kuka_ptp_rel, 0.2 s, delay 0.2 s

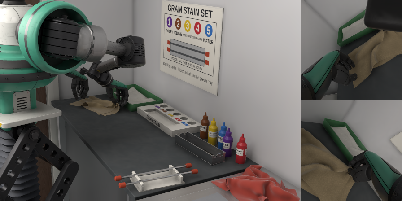R joints 79 0 -109 75 -148 65 -87, 521 120 878, 14 -2 -99, 99 10 14, 0, tips 18 49 120, 24 60 125, 4 53 124, -12 52 122, -27 54 109. L joints 1 36 -2 114 29 -72 14, 456 300 888, -3 0 -100, -100 4 3, 19, tips 14 -30 124, 21 -64 125, 4 -64 125, -13 -64 122, -28 -66 109. Torso joints 334. Base. Camera -574 -1107 1422, 70 65 -31, 69 -73 1

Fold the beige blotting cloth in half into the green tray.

L: PTP_REL {A1 2.98, A2 -0.65, A3 -1.39, A4 -3.50, A5 0.53, A6 1.06, A7 -1.70}
L: GRIP(27.9)
L: SET_thumb({thumb_x -0.3, thumb_y 2.1, thumb_z 0.0})
L: SET_index({index_x 0.0, index_y -2.1, index_z -0.1})
L: SET_middle({middle_x 0.0, middle_y -2.2, middle_z 0.0})
L: SET_ring({ring_x 0.0, ring_y -2.2, ring_z 0.0})
L: SET_little({little_x 0.0, little_y -2.3, little_z 0.0})
